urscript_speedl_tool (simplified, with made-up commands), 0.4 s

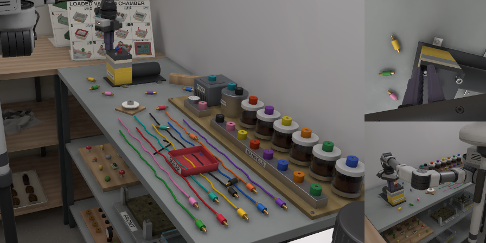R -277 540 1903, 0 100 0, 60 0 80, 9. Base. Camera 680, 2 41 91, 100 -5 0

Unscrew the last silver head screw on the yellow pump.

speedl(in_tool([0.003, 0.000, -0.003, 0.00, 0.00, -1.28]), a=5)
rq_move(200)
set_base([0.000, 0.000, 0.000])
